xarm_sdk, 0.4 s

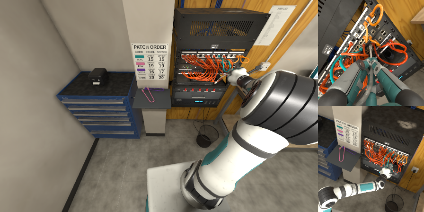R 594 -392 1266, 95 -24 -19, -13 27 -96, 2, tips 0 -7 149, 8 -2 151, 6 8 152, -4 9 152, -8 -2 151. Base. Camera 19 173 1622, 68 -10 -73, -15 -99 0
arm.set_servo_cartesian([594.1, -392.5, 1266.2, -101.4, 12.9, -106.8])
arm.set_gripper_position(11)
arm.move_thumb(0.0, -7.3, 148.9)
arm.move_index(8.1, -2.2, 151.0)
arm.move_middle(6.0, 7.9, 151.6)
arm.move_ring(-4.4, 8.8, 151.5)
arm.move_little(-7.8, -1.7, 150.9)
base.move(0.0, 0.0, 0.0)

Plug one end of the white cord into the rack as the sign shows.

arm.set_servo_cartesian([594.6, -397.0, 1260.4, -98.9, 13.2, -104.8])
arm.set_gripper_position(359)
arm.move_thumb(0.0, 30.4, 116.8)
arm.move_index(-44.3, 14.6, 101.2)
arm.move_middle(-27.8, -38.3, 99.0)
arm.move_ring(28.1, -38.0, 99.2)
arm.move_little(44.6, 13.3, 99.7)
base.move(0.1, 0.0, 0.0)
